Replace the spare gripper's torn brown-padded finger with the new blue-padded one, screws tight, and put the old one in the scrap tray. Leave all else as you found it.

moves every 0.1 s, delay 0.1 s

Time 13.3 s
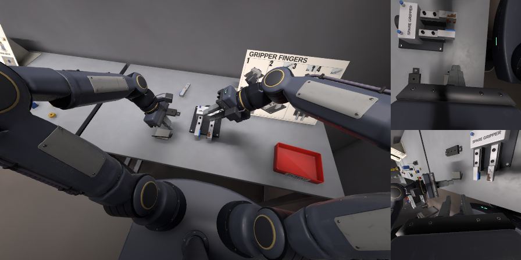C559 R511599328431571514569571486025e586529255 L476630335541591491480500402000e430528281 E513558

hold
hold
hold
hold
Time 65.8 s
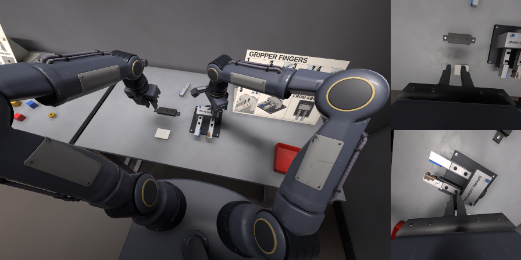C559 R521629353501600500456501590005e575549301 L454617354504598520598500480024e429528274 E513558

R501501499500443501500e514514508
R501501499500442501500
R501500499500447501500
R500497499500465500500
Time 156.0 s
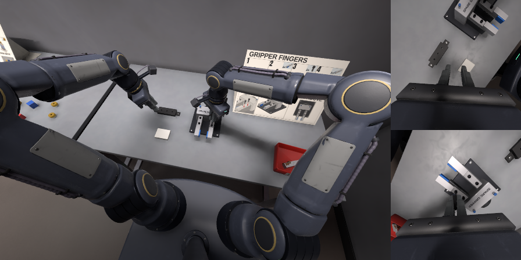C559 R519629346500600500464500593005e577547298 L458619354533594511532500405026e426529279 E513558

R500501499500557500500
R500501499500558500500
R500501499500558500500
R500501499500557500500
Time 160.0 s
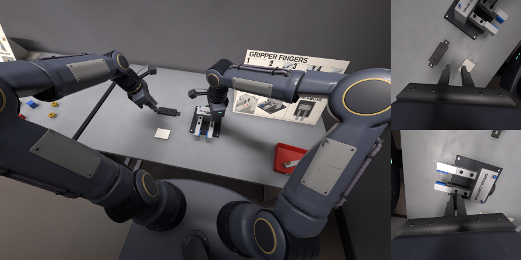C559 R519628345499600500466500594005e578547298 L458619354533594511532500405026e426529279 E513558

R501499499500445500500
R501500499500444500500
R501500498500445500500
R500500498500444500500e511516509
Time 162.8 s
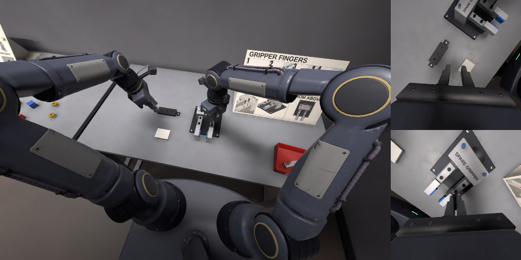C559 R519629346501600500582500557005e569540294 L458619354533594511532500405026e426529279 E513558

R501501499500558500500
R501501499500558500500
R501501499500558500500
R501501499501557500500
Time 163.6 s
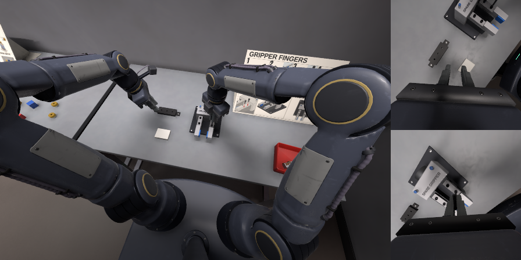C559 R519629346500600499540499409005e557535287 L458619354533594511532500405026e426529279 E513558

R501499499500496500500
hold
hold
hold
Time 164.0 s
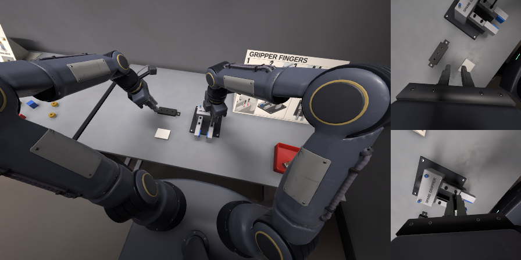C559 R519629346500600499535499406005e557535287 L458619354533594511532500405026e426529279 E513558

hold
R501500499501512500500
R501500499501525500500
R501501499501531500500
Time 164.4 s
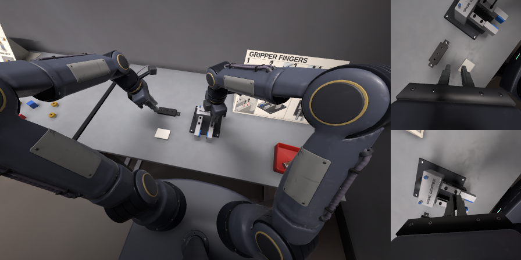C559 R520630346500600500524500403005e557535287 L458619354533594511532500405026e426529279 E513558

R501501499500529500500
R501500499500518500500
hold
hold
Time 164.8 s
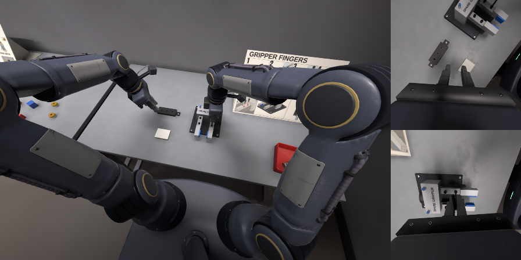C559 R520630345500600499492499400005e554534285 L458619354533594511532500405026e426529279 E513558

R501500499501488500500
R501500499501477500500
R501495499500481500500
R501490499500489500500
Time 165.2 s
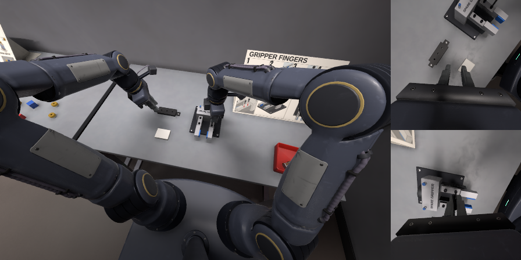C559 R520629346500600500512500401005e555534286 L458619354533594511532500405026e426529279 E513558

R501490500500477500500
R500495501500458500500
R501499502500449500500
R501500503500445500500
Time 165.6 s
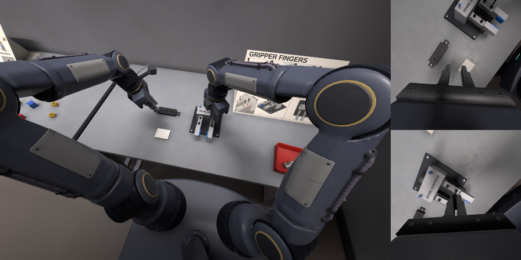C559 R520627346500600500552500415005e558534286 L458619354533594511532500405026e426529279 E513558

R501500502500445500500
R501499502500445500500
R501499502500446501500
R501499502500446501500
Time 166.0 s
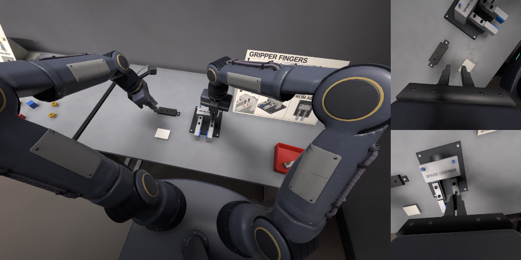C559 R520627348500600500597500478005e563537290 L458619354533594511532500405026e426529279 E513558

R501500502500446500500
R501500502500445500500
R501500502500445500500e514511510
R501499502500446500500
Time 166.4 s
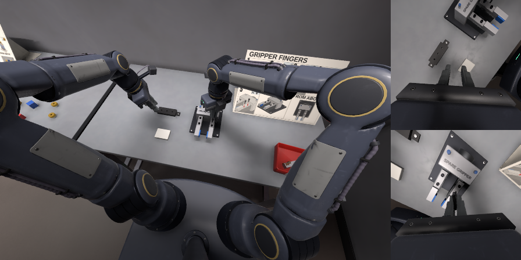C559 R520627349500600500579501561005e569541294 L458619354533594511532500405026e426529279 E513558

R501499501500445500500
R501499501501446500500
R501500502501447500500
R501500502500447500500
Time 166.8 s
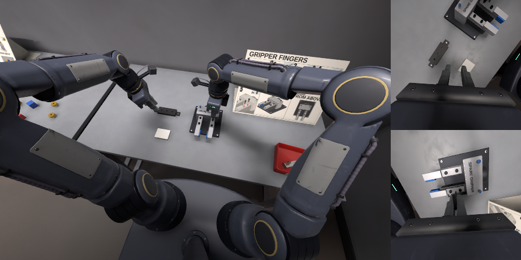C559 R520627350500600500510500599005e574545298 L458619354533594511532500405026e426529279 E513558

R501499502500446500500
R502499502500445500500
R502500501500447500500e511514510
R501499501500446500500
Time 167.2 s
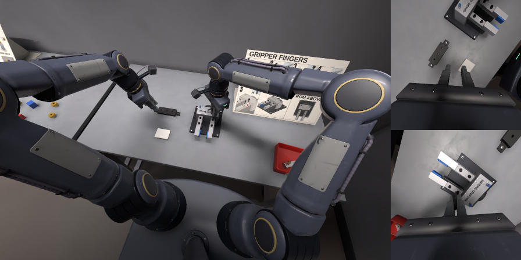C559 R521627351500600500436500577005e578550301 L458619354533594511532500405026e426529279 E513558

R501499502500446500500
R501499502500446500500
R501500502500447500500
R501500502500448501500
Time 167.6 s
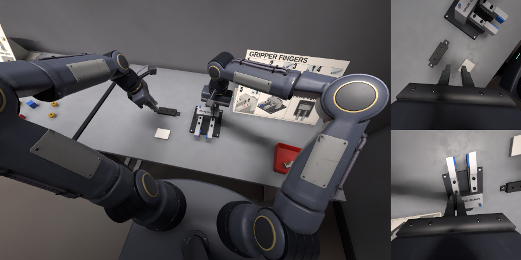C559 R521627353501600500400501509005e581555305 L458619354533594511532500405026e426529278 E513558

R501504501500465501500
R501507499501482500500
R500505498500494500500
R501503499500499500500
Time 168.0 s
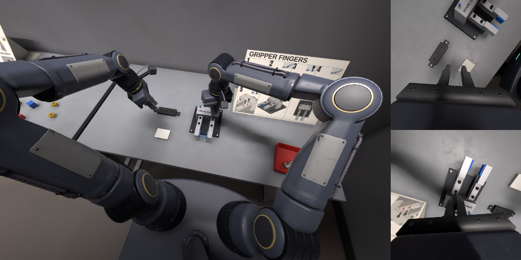C559 R521628353500600500403500475005e582558306 L458619354533594511532500405026e426529279 E513558

hold
hold
R501501499500523500500e498499500
R500501499500546500500
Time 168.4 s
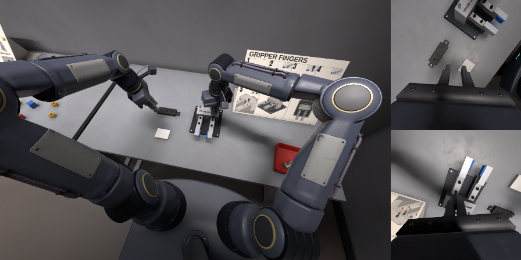C559 R521628353500600500401500486005e582557306 L458619354533594511532500405026e426529279 E513558

R500501499500557500500
R500501499500557500500
R500501499500557500500
R500501499500558500500
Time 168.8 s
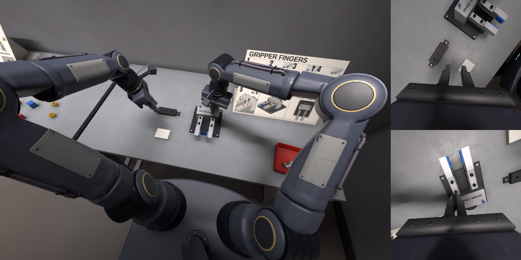C559 R521628353500600500423500563005e578552303 L458619354533594511532500405026e426529279 E513558

R500501499500556500500e491491495
R500501499500557500500
R500501499500557500500
R500501499500557500500
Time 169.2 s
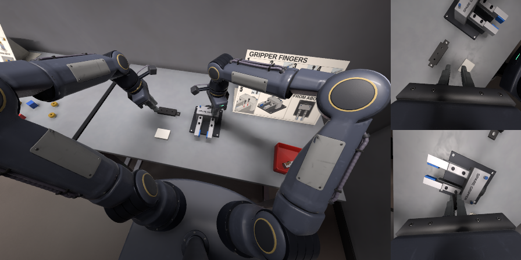C559 R521629353500600500492500600005e574548301 L458619354533594511532500405026e426529279 E513558

R500501499500558500500
R500501499500557500500
R500501499500558500500e490493495
R500501499500558500500
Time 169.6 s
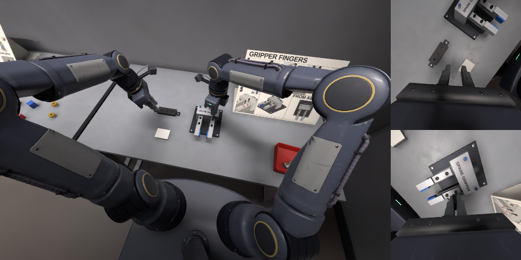C559 R521629354500600500568500574005e569544298 L458619354533594511532500405026e426529279 E513558

R501501499500558501500
R501501499500558500500
R500501499500558500500
R500501498500557500500
